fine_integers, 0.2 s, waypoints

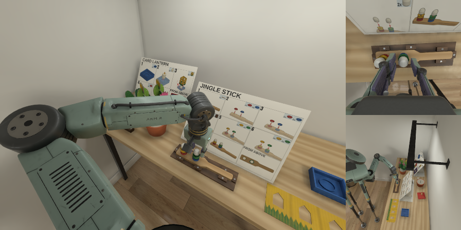R 594 -97 79, 14 -10 -98, -58 -81 0, 37. Base. Camera 242 0 545, 78 0 -62, 0 -100 0
59373,-9663,7877,29330,-9413,2587,3750,0,0,0

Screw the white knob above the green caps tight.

59428,-9764,7774,29511,-9463,1663,3753,14,-11,0
